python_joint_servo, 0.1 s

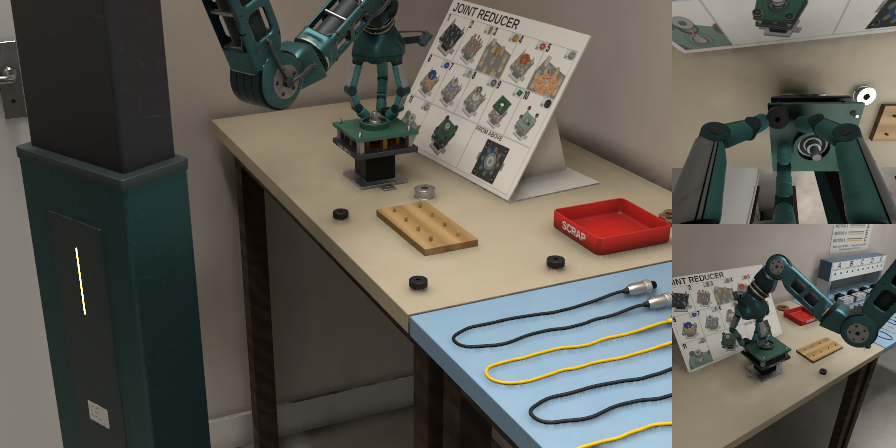R joints 4 14 107 22 -87 151, 498 16 966, 0 0 -100, -85 -52 0, 35, tips 0 -28 153, 20 12 152, -23 13 153. Torso joints 779. Base. Camera -901 -1109 1477, 69 61 -38, 65 -76 -3
arm.servo_j([0.064, 0.245, 1.867, 0.381, -1.514, 2.629])
arm.gripper.move(0.035)
arm.move_thumb(0.000, -0.028, 0.153)
arm.move_index(0.020, 0.012, 0.152)
arm.move_middle(-0.023, 0.013, 0.153)
torso.move(0.779)
base.move(0.000, 0.000, 0.000)

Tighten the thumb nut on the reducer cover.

arm.servo_j([0.089, 0.271, 1.830, 0.390, -1.510, 2.607])
arm.move_thumb(0.000, -0.026, 0.152)
arm.move_index(0.022, 0.013, 0.153)
arm.move_middle(-0.022, 0.013, 0.153)
